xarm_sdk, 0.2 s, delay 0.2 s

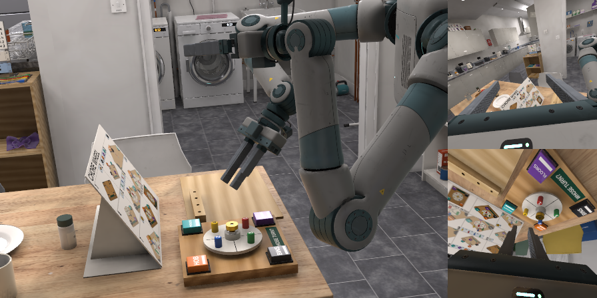R 566 58 173, 59 34 -73, -60 79 -12, 30. L 572 206 539, 70 -70 -14, -71 -70 -11, 128. Base. Camera 484 1402 738, 7 -94 -33, -100 -5 -6
right.set_servo_cartesian([565.6, 57.6, 172.8, -170.6, 42.4, -136.1])
right.set_gripper_position(201)
left.set_servo_cartesian([572.2, 206.0, 538.9, -143.6, -79.8, -81.6])
left.set_gripper_position(850)
base.move(0.0, 0.0, 0.0)

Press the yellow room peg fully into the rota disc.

right.set_servo_cartesian([558.3, 54.0, 179.7, -170.2, 43.8, -135.9])
left.set_servo_cartesian([572.4, 206.4, 539.1, -143.9, -79.6, -81.3])
base.move(-0.2, 0.0, 0.0)
